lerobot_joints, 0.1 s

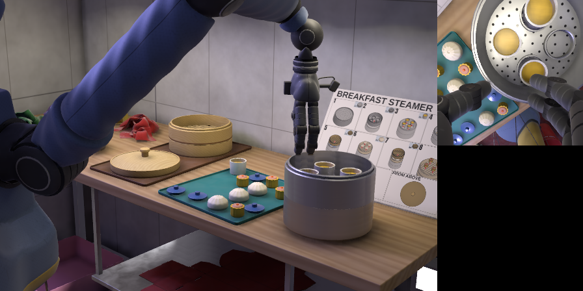R joints 14 135 -16 110 -74 41 -100, 451 -707 1024, 1 1 -100, -91 -42 -1, 52, tips 0 -38 176, 15 36 178, -15 37 178. Torso joints 436. Base. Camera -1017 -1061 1455, 89 35 -28, 37 -93 0
{"j1.pos": 13.9, "j2.pos": 134.7, "j3.pos": -16.4, "j4.pos": 110.3, "j5.pos": -73.9, "j6.pos": 40.8, "j7.pos": -100.3, "grip.pos": 34, "thumb_x.pos": 0.0, "thumb_y.pos": -37.8, "thumb_z.pos": 176.5, "index_x.pos": 15.2, "index_y.pos": 36.5, "index_z.pos": 178.3, "middle_x.pos": -15.2, "middle_y.pos": 36.8, "middle_z.pos": 177.9, "t1.pos": 435.9, "forward.pos": 0.0, "left.pos": 0.0, "turn_left.pos": 0.0}

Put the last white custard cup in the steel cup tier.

{"j1.pos": 8.8, "j2.pos": 134.2, "j3.pos": -9.3, "j4.pos": 110.0, "j5.pos": -73.9, "j6.pos": 41.3, "j7.pos": -87.9, "grip.pos": 35, "thumb_x.pos": 0.0, "thumb_y.pos": -37.7, "thumb_z.pos": 176.4, "index_x.pos": 15.2, "index_y.pos": 36.1, "index_z.pos": 178.2, "middle_x.pos": -15.2, "middle_y.pos": 36.8, "middle_z.pos": 177.8, "t1.pos": 435.8, "forward.pos": 0.0, "left.pos": 0.0, "turn_left.pos": 0.0}
